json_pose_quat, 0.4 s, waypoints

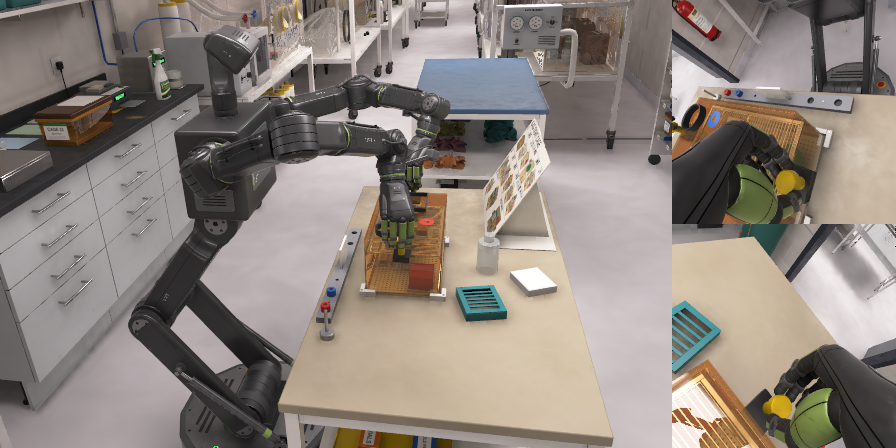R 496 -181 1001, -5 17 -98, 30 -94 -17, 21, tips 17 29 124, 21 64 125, 4 65 125, -13 60 122, -28 63 109. L 496 176 998, 12 12 -98, 66 73 17, 21, tips 16 -29 124, 21 -65 125, 4 -65 125, -12 -59 122, -28 -61 109. Base. Camera 608 -1460 1665, -19 88 -44, 98 18 -5
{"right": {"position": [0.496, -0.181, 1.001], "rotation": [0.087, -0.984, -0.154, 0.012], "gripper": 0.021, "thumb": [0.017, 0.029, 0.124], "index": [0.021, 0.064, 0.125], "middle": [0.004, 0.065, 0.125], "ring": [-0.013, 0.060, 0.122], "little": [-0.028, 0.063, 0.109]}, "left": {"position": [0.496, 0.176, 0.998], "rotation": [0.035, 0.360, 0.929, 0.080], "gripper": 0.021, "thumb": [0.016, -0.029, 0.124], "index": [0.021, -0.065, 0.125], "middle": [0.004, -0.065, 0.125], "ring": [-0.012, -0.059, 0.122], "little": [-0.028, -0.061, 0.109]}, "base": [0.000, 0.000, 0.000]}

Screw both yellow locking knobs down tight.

{"right": {"position": [0.495, -0.183, 1.001], "rotation": [0.086, -0.979, 0.183, -0.016], "gripper": 0.007, "thumb": [0.017, 0.033, 0.123], "index": [0.021, 0.062, 0.125], "middle": [0.004, 0.064, 0.125], "ring": [-0.013, 0.061, 0.122]}, "left": {"rotation": [0.054, 0.649, 0.756, 0.066], "gripper": 0.007, "thumb": [0.016, -0.032, 0.124], "index": [0.021, -0.063, 0.125], "middle": [0.004, -0.064, 0.125]}}
